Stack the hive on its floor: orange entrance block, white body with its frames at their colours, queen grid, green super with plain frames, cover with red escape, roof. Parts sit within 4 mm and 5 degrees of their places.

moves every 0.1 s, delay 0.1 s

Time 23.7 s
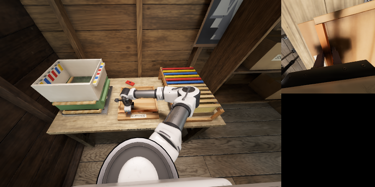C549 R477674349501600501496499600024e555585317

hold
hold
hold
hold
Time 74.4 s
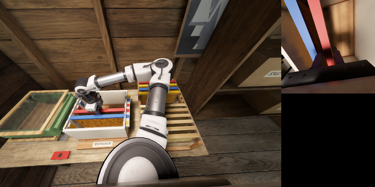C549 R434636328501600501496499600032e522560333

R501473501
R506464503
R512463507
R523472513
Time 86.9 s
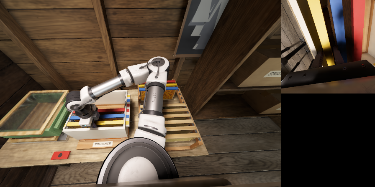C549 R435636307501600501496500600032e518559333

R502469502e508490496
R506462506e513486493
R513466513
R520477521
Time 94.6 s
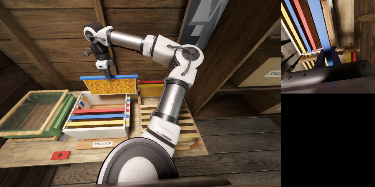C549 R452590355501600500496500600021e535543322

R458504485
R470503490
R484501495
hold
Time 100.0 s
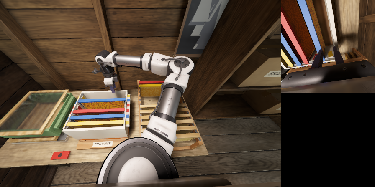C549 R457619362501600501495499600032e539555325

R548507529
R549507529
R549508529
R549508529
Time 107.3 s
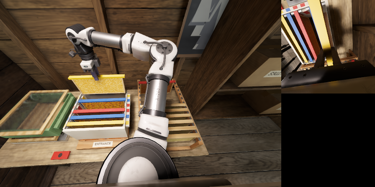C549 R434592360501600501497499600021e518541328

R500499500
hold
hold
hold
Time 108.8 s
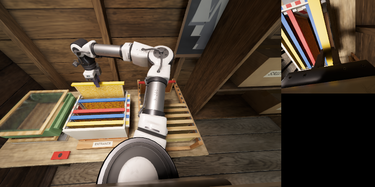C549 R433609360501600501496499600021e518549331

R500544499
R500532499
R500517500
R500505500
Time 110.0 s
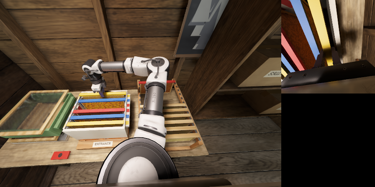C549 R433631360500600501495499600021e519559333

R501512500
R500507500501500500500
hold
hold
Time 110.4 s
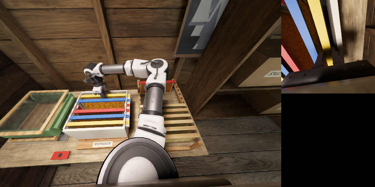C549 R433636359501600502495498600021e518561334

hold
hold
R500500500500500500511
hold
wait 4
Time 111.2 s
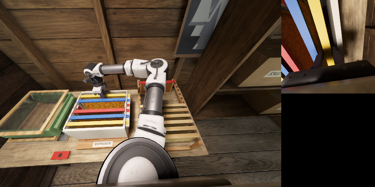C549 R433636360501600502495498600032e518561334

R500493500
R500480500
R503467502
R508461505
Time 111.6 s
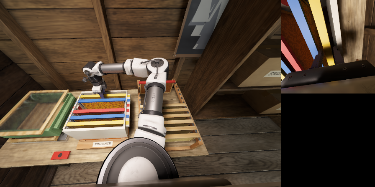C549 R433632359501600502495498600032e519559333

R517466510
R528478516
R538491523
R545501527
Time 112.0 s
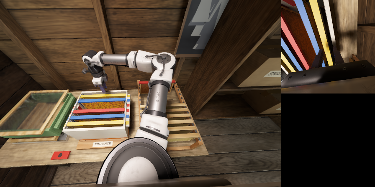C549 R440619363501600502495498600032e524553331

R548506529
R549508529
R549508529
R549508529
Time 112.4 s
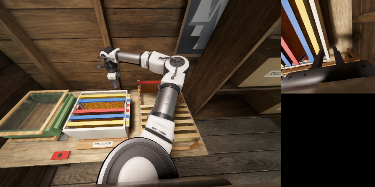C549 R459620375501600501495499600032e536555326

R548507529
R548507529
R548508529
R549508529
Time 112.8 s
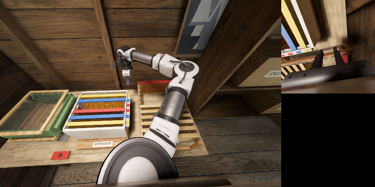C549 R479623387501600501495499600032e544559323

R549507529
R549507529
R543507526
R533505521
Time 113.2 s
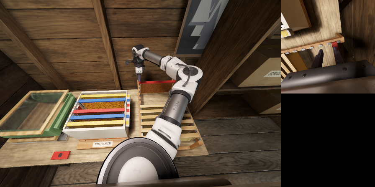C549 R500626398501600501495499600032e548562321

R521503513500500499500
hold
R502500501
R500500500500500500500
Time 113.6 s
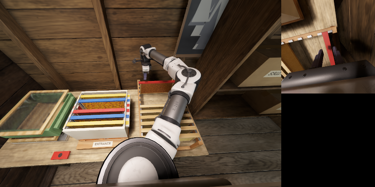C549 R510627404502600501495499600032e547564322

hold
hold
R511502501
R524504501
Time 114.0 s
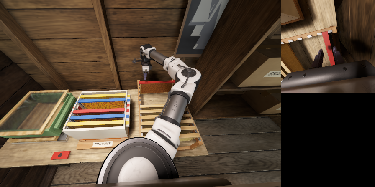C549 R510627404502600501495499600032e547564322

R538506502
R546507502
R546510502
R541514502
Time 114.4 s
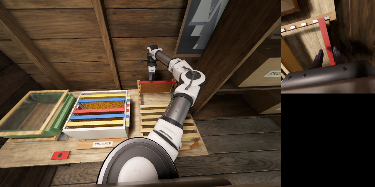C549 R524629405502600501495499600032e552566319

R529521501
R518526501
R507526500
R502522500
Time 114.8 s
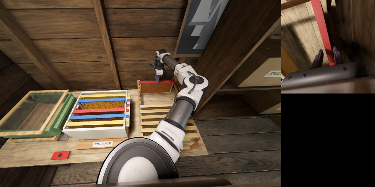C549 R537637405502600501495499600032e555571317

R500513500
R500505500
hold
R500500500500500500468
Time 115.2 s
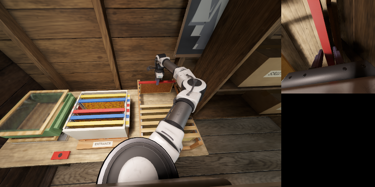C549 R538643405502600501495499600032e555574317

hold
hold
hold
hold
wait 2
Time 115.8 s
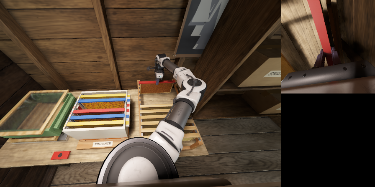C549 R538643405502600501495499600022e555574317

hold
R500486500
R500471500
R500455500
R500447500
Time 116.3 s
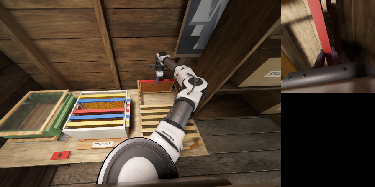C549 R538638405502600501495499600021e555571317

R500442500
R500442500
R499442500
R498443499
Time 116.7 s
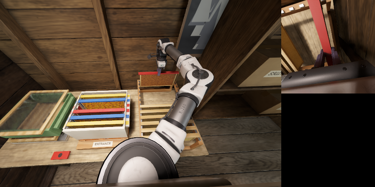C549 R538616405502600501495499600021e554560316

R494444496
R489447492
R479454486
R470465480
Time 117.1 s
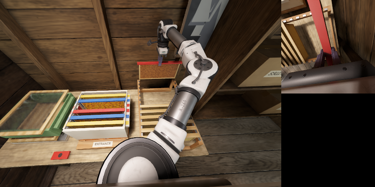C549 R535592404502600501496499600021e550549315

R462478475
R456489471
R453498469
R453503469
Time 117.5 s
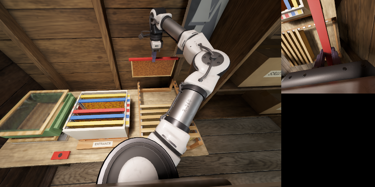C549 R520583394502600501496499600021e552542311

R453505469
R452505469
R452505469e498505504
R453505469e496507507
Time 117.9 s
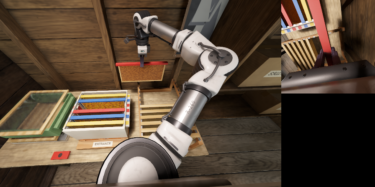C549 R500585381502600501496499600021e553539309

R453505469
R453505469
R453505468e487504512
R453504469e485511517
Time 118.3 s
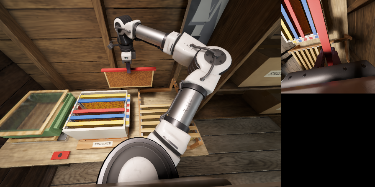C549 R480587369502600501496499600021e549540312

R453505470
R453505469
R453505469
R453504469
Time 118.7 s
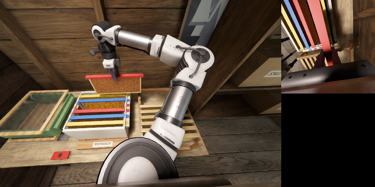C549 R460590356501600501496499600021e542542318

R454504470e469509519
R455504470e468512519
R463504476e471506514
R473502482
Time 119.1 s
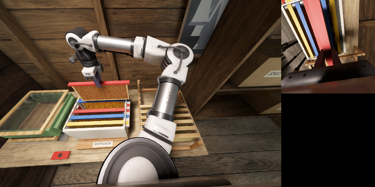C549 R441592343501600501496499600021e529543325

R486500490
R495500496
hold
hold
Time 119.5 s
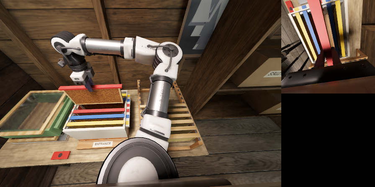C549 R434593338501600501496499600021e523543327

R500513500
R500528500500501500500
R500544500500501499500
R500552500
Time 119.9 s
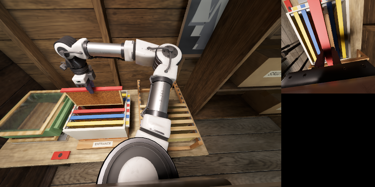C549 R434598338501600501496499600021e523545328

R499557500500500499500
R499555500500500499500
R500545500500500499500
R501533499500500499500
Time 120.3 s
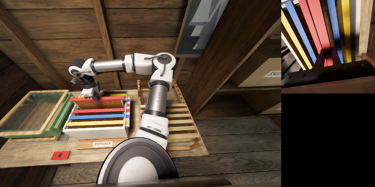C549 R433621339502600501496499600021e522555331

R500517499
hold
R500499500
hold
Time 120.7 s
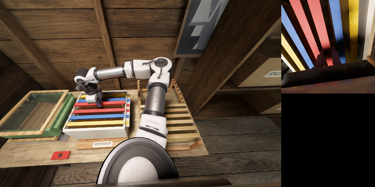C549 R434630338503600501496499600021e521559333

hold
R500499500500499501500
R500501500
R501505500500500501500
R501510500
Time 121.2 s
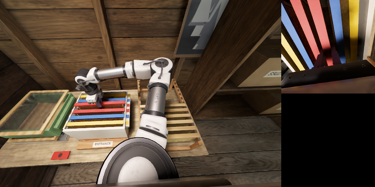C549 R434631338502600501495499600021e522559333

R500512500
R499512500
R500507500
hold
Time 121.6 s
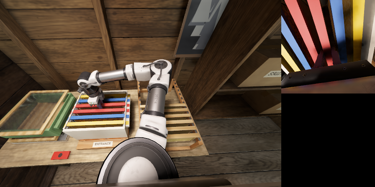C549 R434636338502600501496499600021e522562333

hold
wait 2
R500500500500500500511
hold
hold
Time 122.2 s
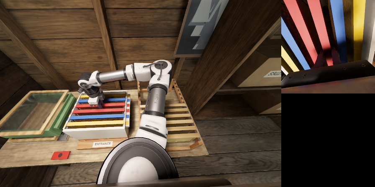C549 R434636338501600501496499600022e522562333

hold
R500499500
R500492500
R500483500
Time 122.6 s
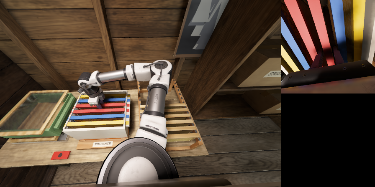C549 R434636338502600501496499600032e522562333

R500474500
R500470500
R500473500
R500480500
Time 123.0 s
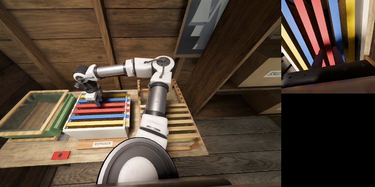C549 R434625338502600501496499600032e523557332

R500489500
hold
hold
hold
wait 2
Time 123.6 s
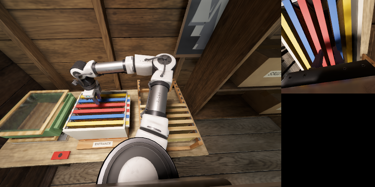C549 R434621338502600501496499600032e523555331

B499502500
B498506500
B497510500
B495514500
B494518500
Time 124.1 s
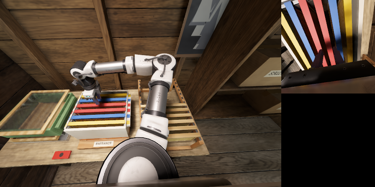C549 R434621338502600501496499600032e523555331

B493522500
B492526500
B490530500
B489533500
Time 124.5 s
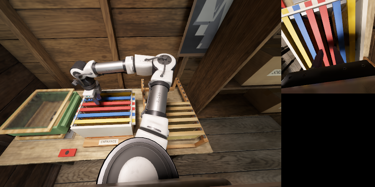C549 R434621338502600501496499600032e523555331

B488535500
B487537500
B487540499
B486542499
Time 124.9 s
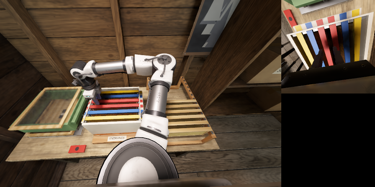C549 R434621338502600501496499600032e523555331

B485544500
B485545500
B485546500
B485546500
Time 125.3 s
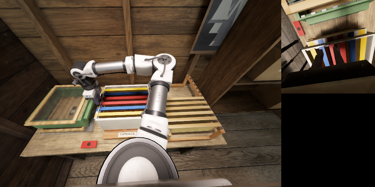C549 R434621338502600501496499600032e523555331

B484546500
B484546500
B485546500
B486545500
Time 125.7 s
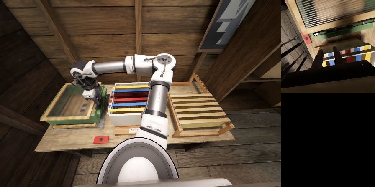C549 R434621338502600501496499600032e523555331

B486543500
B486541500
B487539500
B488537499
